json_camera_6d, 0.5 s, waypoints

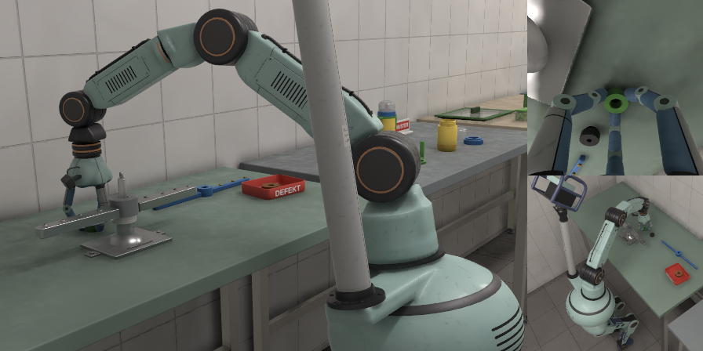R -368 103 1365, 2 97 23, -75 -14 65, 28, tips 0 -21 146, 19 12 146, -20 11 146. Base. Camera 415, -2 -97 -22
{"arm": {"position": [-0.368, 0.103, 1.365], "rotation": [-0.662, 0.187, -0.726, -0.749, -0.141, 0.647], "gripper": 0.028, "thumb": [0.000, -0.021, 0.146], "index": [0.019, 0.012, 0.146], "middle": [-0.020, 0.011, 0.146]}, "base": [0.000, 0.000, 0.000]}

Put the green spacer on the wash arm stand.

{"arm": {"position": [-0.370, 0.031, 1.348], "rotation": [-0.662, 0.187, -0.726, -0.749, -0.141, 0.647], "gripper": 0.014, "thumb": [0.000, -0.011, 0.141], "index": [0.007, 0.004, 0.140], "middle": [-0.008, 0.004, 0.140]}, "base": [0.000, 0.000, 0.000]}
